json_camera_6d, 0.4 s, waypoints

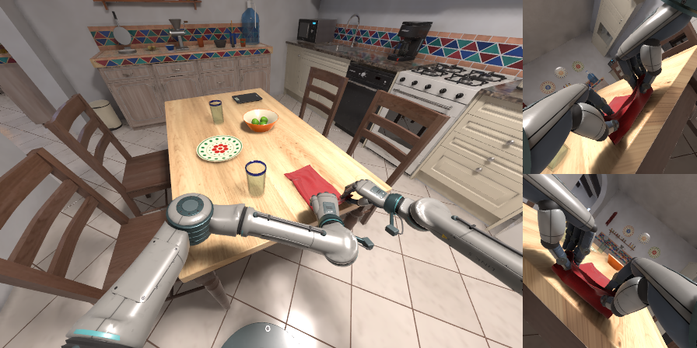R 304 85 636, -34 31 89, -51 -85 10, 0, tips 16 40 123, 22 53 120, 4 50 124, -13 48 120, -28 50 106. L 216 114 610, 7 25 97, -10 96 -25, 0, tips 16 -43 122, 21 -56 121, 4 -50 124, -13 -47 120, -27 -50 106. Camera 544, 0 -73 -69
{"right": {"position": [0.304, 0.085, 0.636], "rotation": [-0.789, 0.422, -0.447, -0.514, -0.852, 0.103], "gripper": 0.000, "thumb": [0.016, 0.040, 0.123], "index": [0.022, 0.053, 0.120], "middle": [0.004, 0.050, 0.124], "ring": [-0.013, 0.048, 0.120], "little": [-0.028, 0.050, 0.106]}, "left": {"position": [0.216, 0.114, 0.610], "rotation": [0.992, 0.080, -0.093, -0.101, 0.964, -0.245], "gripper": 0.000, "thumb": [0.016, -0.043, 0.122], "index": [0.021, -0.056, 0.121], "middle": [0.004, -0.050, 0.124], "ring": [-0.013, -0.047, 0.120], "little": [-0.027, -0.050, 0.106]}}

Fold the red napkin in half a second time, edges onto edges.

{"right": {"position": [0.303, 0.083, 0.636], "rotation": [-0.789, 0.418, -0.450, -0.515, -0.849, 0.115], "gripper": 0.000, "thumb": [0.017, 0.056, 0.116], "index": [0.021, 0.046, 0.118], "middle": [0.005, 0.045, 0.121], "ring": [-0.013, 0.048, 0.120], "little": [-0.028, 0.050, 0.106]}, "left": {"position": [0.216, 0.112, 0.610], "rotation": [0.992, 0.080, -0.093, -0.101, 0.963, -0.249], "gripper": 0.000, "thumb": [0.017, -0.056, 0.116], "index": [0.021, -0.052, 0.119], "middle": [0.004, -0.044, 0.121], "ring": [-0.013, -0.047, 0.120], "little": [-0.027, -0.051, 0.106]}}
